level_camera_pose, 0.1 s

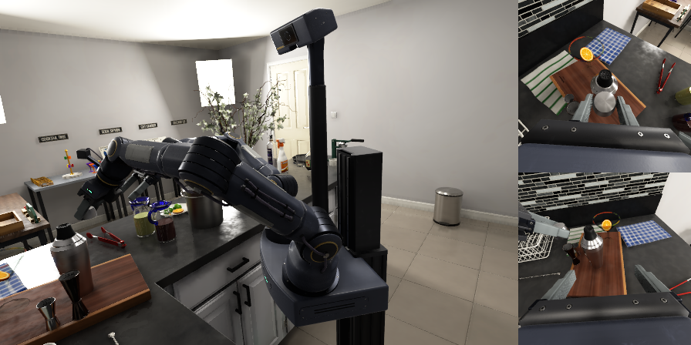R -474 267 896, -63 56 -54, -66 0 75, 110. L -504 257 720, -70 71 10, 14 0 99, 43. Base. Camera 1466, -2 25 97, 100 8 0
R381567474437556446434500575110 L374564430430571510514500599043 B500500500

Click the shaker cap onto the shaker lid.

R382567474438556446434500575110 L374564430430571509514500599034
